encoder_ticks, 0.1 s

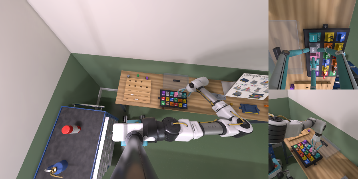R joints 65 94 -85 114 90 -67 -123, 379 -522 83, 2 14 -99, -79 61 7, 34, tips 0 -24 199, 20 12 199, -20 12 199. Torso joints 469. Base. Camera 31 -13 1112, 36 0 -93, -1 -100 -1
2792,3115,1076,3349,3073,1284,653,34,0,-24,199,20,12,199,-20,12,199,469,0,0,2048

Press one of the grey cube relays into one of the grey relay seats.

2791,3114,1075,3349,3072,1286,654,35,0,-24,200,20,12,199,-20,12,199,469,0,0,2048
